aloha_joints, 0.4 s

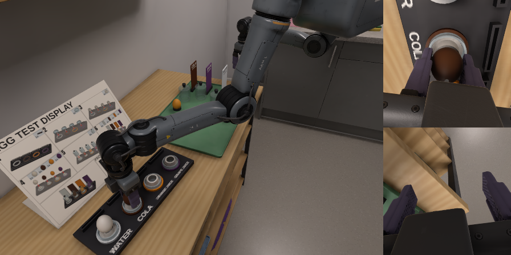R joints 17 -3 -11 80 -1 -97 12, 523 -148 92, 0 0 -100, 0 -100 0, 94. L joints 2 14 80 80 5 -94 14, 113 716 64, 0 0 -100, 99 16 0, 41. Torso joints 606. Base. Camera -367 797 680, 65 -43 -63, -58 -81 -4
[0.038, 0.245, 1.396, 1.392, 0.085, -1.643, 0.247, 0.43, 0.296, -0.060, -0.189, 1.399, -0.014, -1.700, 0.212, 1.00, 0.606, 0.000, 0.000, 0.000]

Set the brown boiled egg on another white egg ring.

[0.038, 0.245, 1.396, 1.393, 0.085, -1.643, 0.247, 0.56, 0.296, -0.060, -0.189, 1.398, -0.014, -1.700, 0.212, 1.00, 0.606, 0.000, 0.000, 0.000]
